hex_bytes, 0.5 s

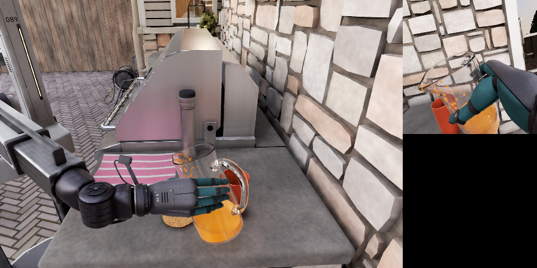R 7 370 458, 63 42 65, 77 -43 -47, 93, tips 21 -16 121, 20 100 120, 2 98 123, -13 96 120, -28 91 103. Camera 564, 0 46 89, 100 1 0

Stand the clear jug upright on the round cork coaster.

94047D890B22842A9716C8138038017F28077FF800800800800800800800800800
